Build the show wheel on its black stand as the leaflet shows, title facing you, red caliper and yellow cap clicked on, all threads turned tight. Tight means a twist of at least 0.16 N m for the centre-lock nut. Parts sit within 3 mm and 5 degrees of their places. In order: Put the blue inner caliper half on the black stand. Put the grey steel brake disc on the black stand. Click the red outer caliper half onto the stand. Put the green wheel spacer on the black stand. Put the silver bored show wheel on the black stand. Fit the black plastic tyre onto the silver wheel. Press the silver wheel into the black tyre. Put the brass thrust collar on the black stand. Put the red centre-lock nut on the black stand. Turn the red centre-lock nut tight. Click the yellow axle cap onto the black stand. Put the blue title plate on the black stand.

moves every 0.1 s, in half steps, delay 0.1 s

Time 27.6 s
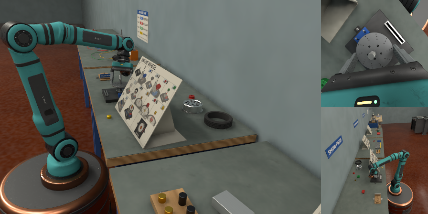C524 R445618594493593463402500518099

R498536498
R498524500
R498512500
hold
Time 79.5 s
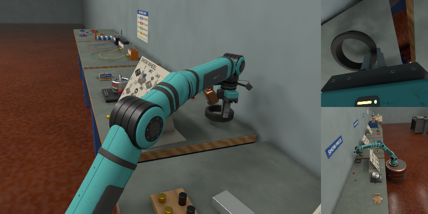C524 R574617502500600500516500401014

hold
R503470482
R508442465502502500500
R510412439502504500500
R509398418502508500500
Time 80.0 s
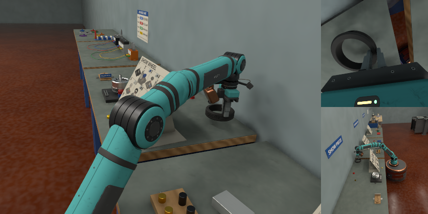C524 R574614500500600500516500401014

R501398401502512500500
R494404390500514500500
R483416381500518500500
R471428376500520500500
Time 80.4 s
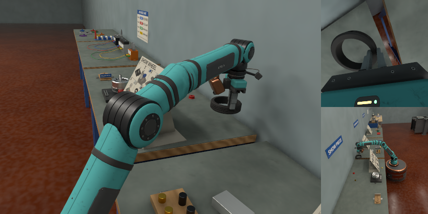C524 R575599486500600500510500401014

R458438372500520500500
R449446371500520500500
R439456375500520500500
R430462376500520500500
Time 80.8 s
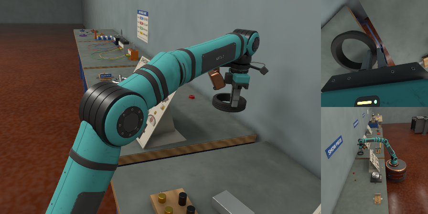C524 R569588464500600500498500400014

R420470380500520500500
R413474383502518500500
R406478388502516500500
R403482390502516500500
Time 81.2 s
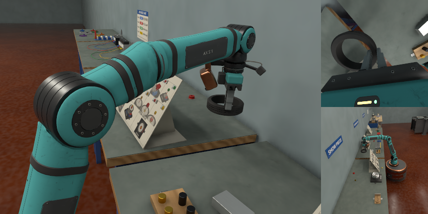C524 R558584448500600500489500401014

R397486395500514500500
R393488399500514500500
R389490404500512500500
R388492406500512502500
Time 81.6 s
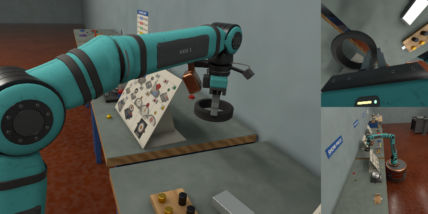C524 R540582429501600500480500402014

R384494411500510502500
R381494415500508502500
R378496417500508500500
R378496420500508500500
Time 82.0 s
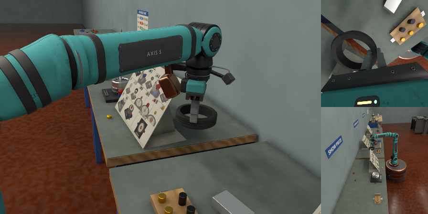C524 R524582417500600500475500403014

R375498422
R375498426502506501500
R372498427
R370500431502504499500
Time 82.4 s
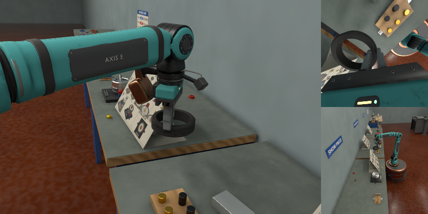C524 R504582404500600500471500404014

R370500433500504500500
R371500436
R370500437
R373500440
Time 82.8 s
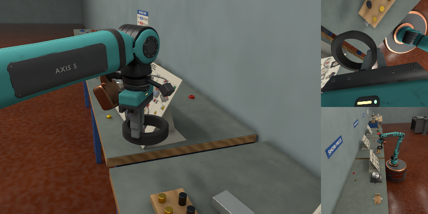C524 R484583393501600500469500405014

R388502448
R409500461
R434500471
R451498480
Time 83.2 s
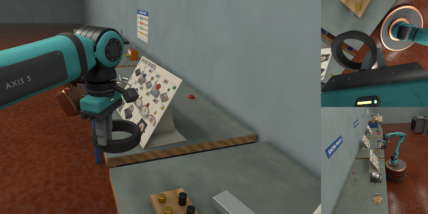C524 R465583385501600500469500405014

R469498489
hold
hold
hold
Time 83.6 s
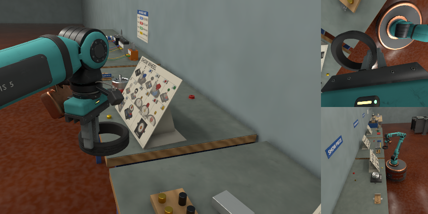C524 R459583382500600500469500405014

hold
hold
hold
R499498503
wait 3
R498498501
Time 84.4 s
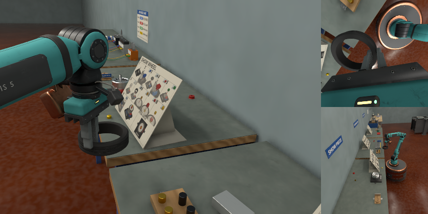C524 R459583383500600500469500405014

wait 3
B499503498
B498508496
B496513494
B495517493
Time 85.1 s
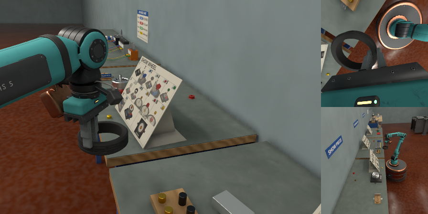C524 R458583384500600500468500405014

B494521490
B493525488
B492529486
B491534485
